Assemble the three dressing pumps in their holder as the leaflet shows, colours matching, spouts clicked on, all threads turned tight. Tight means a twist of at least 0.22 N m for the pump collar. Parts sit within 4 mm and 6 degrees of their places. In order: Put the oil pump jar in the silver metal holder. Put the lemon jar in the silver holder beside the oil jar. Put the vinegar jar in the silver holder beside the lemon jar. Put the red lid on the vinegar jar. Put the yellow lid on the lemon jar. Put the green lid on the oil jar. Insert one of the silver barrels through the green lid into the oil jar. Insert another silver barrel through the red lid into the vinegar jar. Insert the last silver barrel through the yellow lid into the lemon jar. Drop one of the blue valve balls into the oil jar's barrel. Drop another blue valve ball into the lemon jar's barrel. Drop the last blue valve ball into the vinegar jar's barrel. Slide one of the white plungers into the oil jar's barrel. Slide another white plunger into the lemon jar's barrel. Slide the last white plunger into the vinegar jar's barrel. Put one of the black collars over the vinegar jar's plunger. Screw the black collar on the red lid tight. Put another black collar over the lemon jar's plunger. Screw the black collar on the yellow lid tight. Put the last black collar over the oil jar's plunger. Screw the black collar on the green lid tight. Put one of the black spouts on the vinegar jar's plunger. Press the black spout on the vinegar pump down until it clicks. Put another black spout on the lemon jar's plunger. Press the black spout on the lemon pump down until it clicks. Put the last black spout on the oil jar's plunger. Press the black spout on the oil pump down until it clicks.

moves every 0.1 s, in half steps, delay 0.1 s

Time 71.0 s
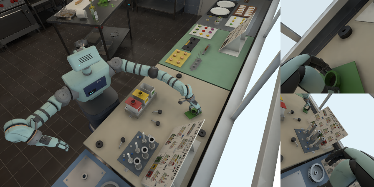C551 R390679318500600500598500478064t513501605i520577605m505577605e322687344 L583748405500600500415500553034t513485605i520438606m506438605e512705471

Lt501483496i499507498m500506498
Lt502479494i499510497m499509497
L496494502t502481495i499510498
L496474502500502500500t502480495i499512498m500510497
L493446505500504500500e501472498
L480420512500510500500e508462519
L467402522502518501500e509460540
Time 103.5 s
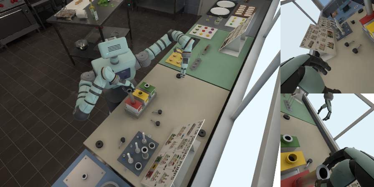C551 R469692415512599498598488487031t513517604i520560606m505561605e397693375 L562692450500600500514500599046t513490604i520432606m505432605e554670541

R512502498502500512500
R510504498501502509500
R506504501499500506500
R504502502501500503500
R499498502
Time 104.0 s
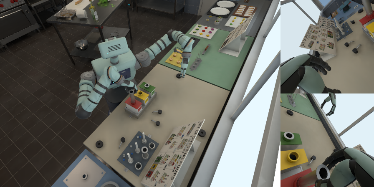C551 R473694414502600499599498487031t513517604i520560606m505561605e401689376 L562692450500600500514500599046t513490604i520432606m505432605e554670541

hold
hold
R497516501
R497538501e501542498
R497558501e501560498
R497572501499500502500e498572499
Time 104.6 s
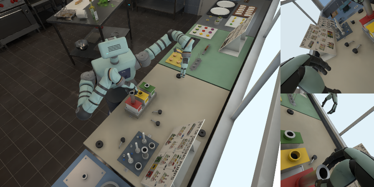C551 R473700414503600500599497487031t513517604i520560606m505561605e401697376 L562692450500600500514500599046t513490604i520432606m505432605e554670541

R497574503i499492498m500494499
R497568503t502508499i499491498
R497548501
R497526503t502510498i499491498m500497499
R497512503t502512497i499491498m500497499
